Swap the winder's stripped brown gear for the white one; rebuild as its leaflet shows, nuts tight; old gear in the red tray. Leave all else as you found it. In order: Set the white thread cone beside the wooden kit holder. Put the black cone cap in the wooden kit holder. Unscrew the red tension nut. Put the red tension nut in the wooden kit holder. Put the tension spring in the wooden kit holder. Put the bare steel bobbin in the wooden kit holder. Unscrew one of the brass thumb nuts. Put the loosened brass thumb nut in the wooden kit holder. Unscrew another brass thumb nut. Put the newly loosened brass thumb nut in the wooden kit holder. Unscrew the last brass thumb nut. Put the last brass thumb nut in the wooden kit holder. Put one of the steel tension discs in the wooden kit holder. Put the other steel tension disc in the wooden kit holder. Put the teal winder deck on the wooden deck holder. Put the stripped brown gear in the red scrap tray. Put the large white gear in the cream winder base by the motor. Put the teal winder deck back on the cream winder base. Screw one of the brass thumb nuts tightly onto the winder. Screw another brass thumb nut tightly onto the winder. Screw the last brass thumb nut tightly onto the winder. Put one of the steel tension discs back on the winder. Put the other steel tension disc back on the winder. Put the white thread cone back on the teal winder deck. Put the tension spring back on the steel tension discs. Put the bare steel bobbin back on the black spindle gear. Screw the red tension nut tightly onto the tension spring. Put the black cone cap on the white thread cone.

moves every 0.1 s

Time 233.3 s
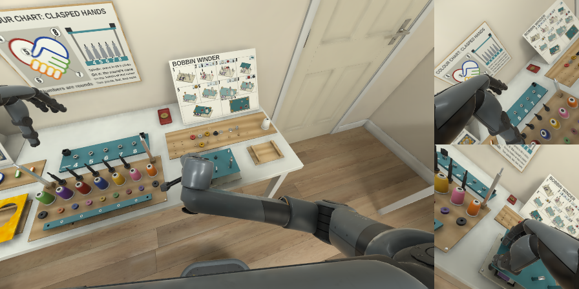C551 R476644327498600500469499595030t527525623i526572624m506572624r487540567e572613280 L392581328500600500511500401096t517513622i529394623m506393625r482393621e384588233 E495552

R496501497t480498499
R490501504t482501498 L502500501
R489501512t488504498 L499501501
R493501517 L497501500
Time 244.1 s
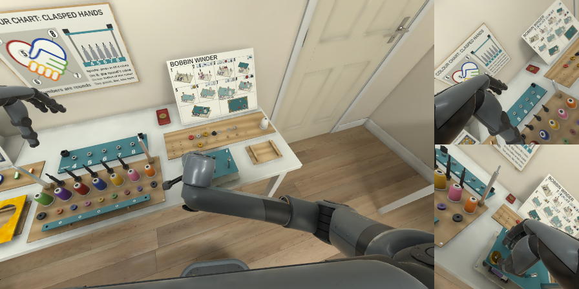C551 R476643327500600500467500594029t516526623i526572624m506572624r487540567e570613279 L391580327500600500511500401096t517513622i529394623m506393625r482393621e382588233 E495552

R474506496
R478507506t513502500
R488508515t508504500
R501501518t494498500e501495507
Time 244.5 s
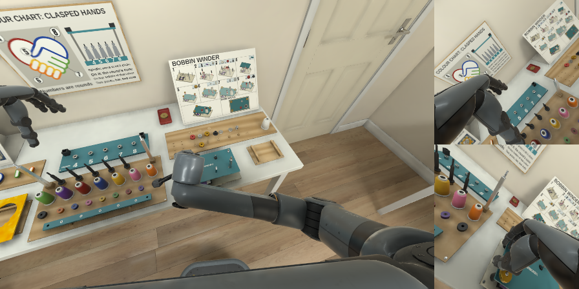C551 R471644330500600499467501594030t528525624i526572624m506572624r487540567e566613281 L392581327500600499511499401096t517513622i529394623m506393625r482393621e384588233 E495552

R513499514t490496500e510495505
R519499506t490497500 L504499500
R519500498t494498500
R514502490t494495500 L499500500
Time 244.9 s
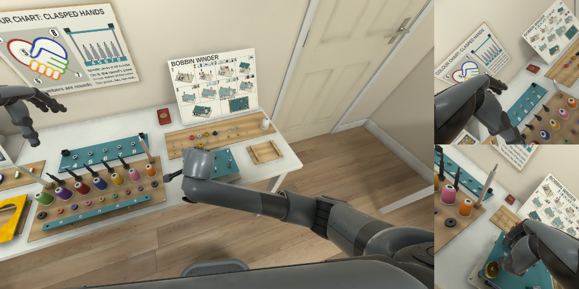C551 R477644333499600500468500595028t518527623i526572624m506572624r487540567e570612281 L392580328500600500511500401096t517513622i529394623m506393625r482393621e383588233 E495552

R508502483t496492501
R499501480t498490501
R491501481t500489502 L500499498
R491499482t503493501 L498500498
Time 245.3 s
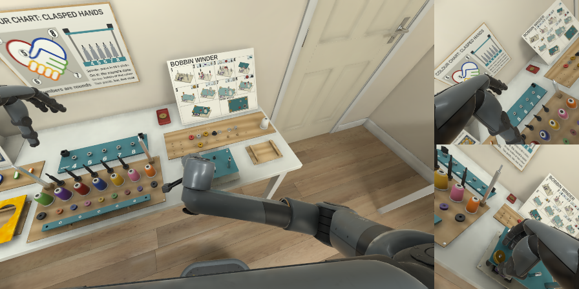C551 R476644326499600500468500595037t514518624i526572624m506572624r487540567e571613278 L391580328500600500511500401096t517513622i529394623m506393625r482393621e382588233 E495552

R497499485
R501500492t502502500
Rt501504499
R501500499
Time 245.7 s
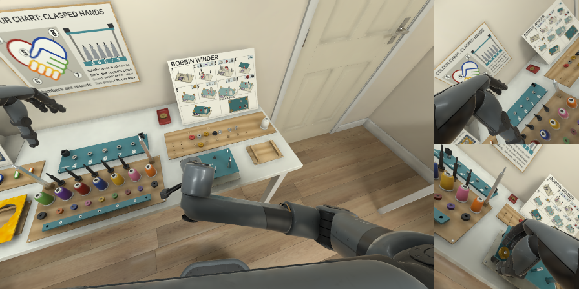C551 R477644323499600500468500595035t516520623i526572624m506572624r487540567e571614277 L391580327500600500511500401096t517513622i529394623m506393625r482393621e383588233 E495552

hold
Rt500501500
hold
hold
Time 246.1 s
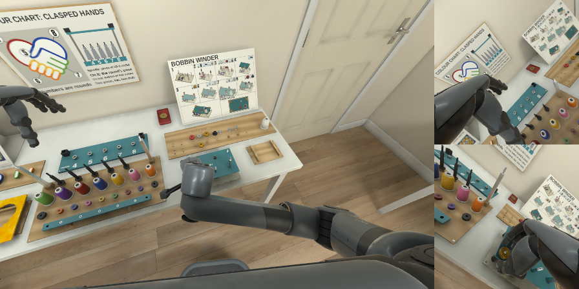C551 R477644322499600500468500595034t517521623i526572624m506572624r487540567e572614277 L392580327500600500511500401096t517513622i529394623m506393625r482393621e383588233 E495552

hold
R501500500500492500500t500504500i500496500m500496500
R500500500500482500500
R501500501500469500500t500504500i500496500m500496500e527481516
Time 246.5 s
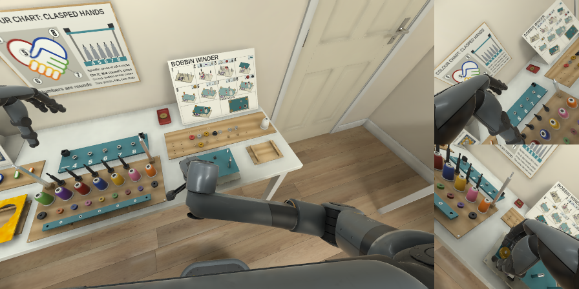C551 R477644322500600500450500587027t517525623i525569624m506568624r487540567e575613278 L391580327500600500511500401096t517513622i529394623m506393625r482393621e383588233 E495552

R502500501500460500500t500503500i500496500m500496500
R502500501500472501500t500503500i500496500m500496500
R501499501500490501500t500503500i500495500m500496500
Rt500503500i500501500m500496500
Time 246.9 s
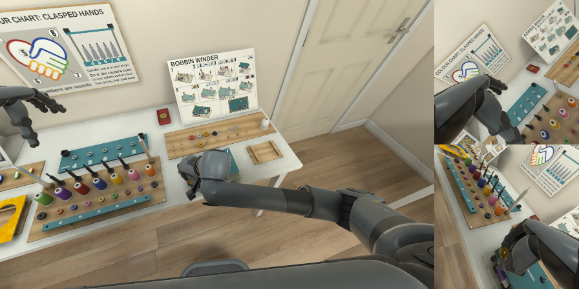C551 R477644323499600501425499566021t517528623i525566625m506564625r487540567e583605284 L391580327500600499511500401096t517513622i529394623m506393625r482393621e383588233 E495552

Rt500503500m500501500
Rt500503501m500501500
R501500499500502500500t500499500i500498500m500499500
R500500500500514500500t501514496i499491498m500490497r500500498
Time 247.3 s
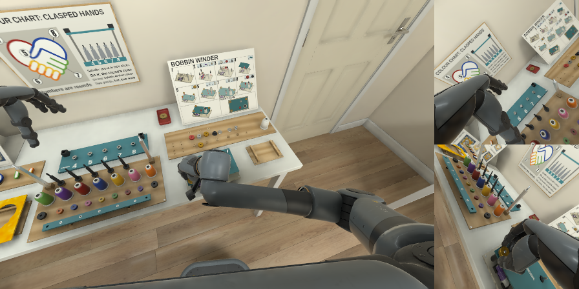C551 R477644323499600501427499569020t517530624i525567625m506565625r487540567e583606284 L391580327500600500511500401096t517513622i529394623m506393625r482393621e383588233 E495552

R499500500500526500500t502523491i499486496m500486495r500500497
R499500499500531500500t503524490i499486495m500487494r500500497
R499500499500530500500t505529488i499485495m500485493r500500497e476515489
R500499499500519500500t508532485i499483494m500482491r500500497
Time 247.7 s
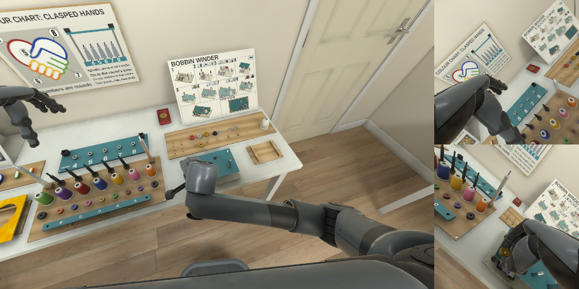C551 R477644323499600500462500593015t512532622i525564624m506563624r487540563e574613278 L392580327500600500511500401096t517513622i529394623m506393625r482393621e383588233 E495552

Rt510536482i498481493m500480490r500500497
Rt512540478i498478491m500478488r500500497
Rt513543474i498475489m500477487r500500497
R499499500500503500500
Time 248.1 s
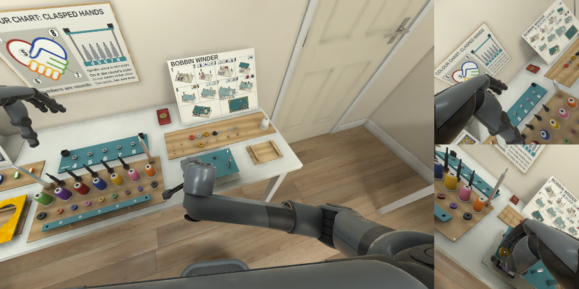C551 R477644322499600500465500594013t512534622i525565624m506562624r487540559e573613277 L391580327500600500511500401096t517513622i529394623m506393625r482393621e383588233 E495552

R499499500500517500500r500501498
R498499500500529500500t514543474
R498499499500521499500
R499499499500508499500r500501499
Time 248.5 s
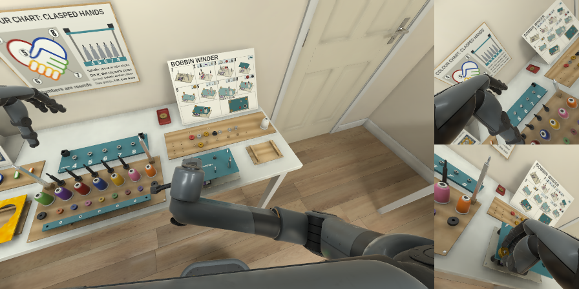C551 R477644323500600500492500600012t511534622i525564624m506561624r487541558e565617274 L391580327500600500511500401096t517513622i529394623m506393625r482393621e383588233 E495552

R499499500500502500500
Rt517542474r500501499
R499499500500503500500
R498499500500517500500
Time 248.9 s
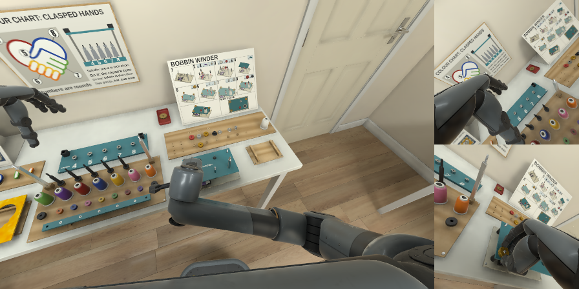C551 R477644323500600500498500600012t512534622i525565624m506560624r486542557e564617274 L391580327500600500511500401096t517513622i529394623m506393625r482393621e383588233 E495552

R498498500500529500500e468505494
R497498500500522500500
hold
Rt517543474i498474489
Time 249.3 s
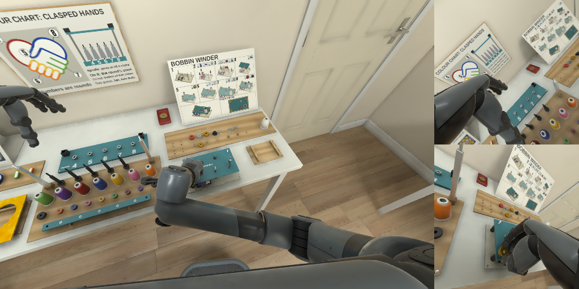C551 R477644322500600500522500598012t512534622i525565624m506560624r486543557e556618272 L391580327500600500511500401096t517513622i529394623m506393625r482393621e383588233 E495552

hold
R497498500500504500500
R497498501500518500500t518543473m500480488
R497498501500529500500
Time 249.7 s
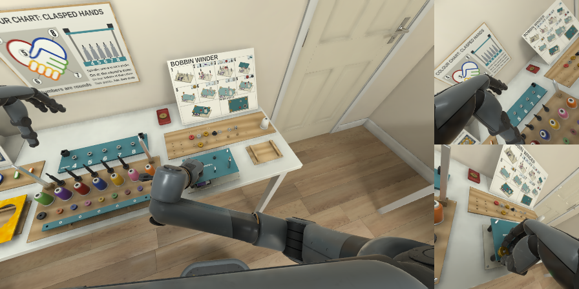C551 R477645322500600500538501592011t513534622i525565624m506558623r486543557e552619270 L391580327500600500511500401096t517513622i529394623m506393625r482393621e382588233 E495552

R496498501501522500500
Rt510542475i498475489m500487492
R496499504t509539476i498472488m500496498
Rt507536477i498470488m500491497
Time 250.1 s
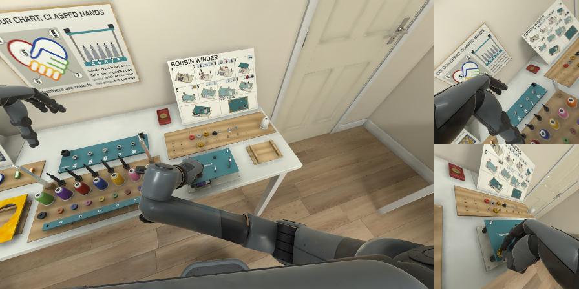C551 R477643323500600501550499587000t517542620i525561623m506546617r486543556e546619269 L391580328500600500511500401096t517513622i529394623m506393625r482393621e383588234 E495552

Rt507536478i498475490
R498504502499500500500t505526486i499482493m500499500r500499502
R498505502t502504499i500497499m500513505r500498506
Rt500485503i501507500m500522506r500499506
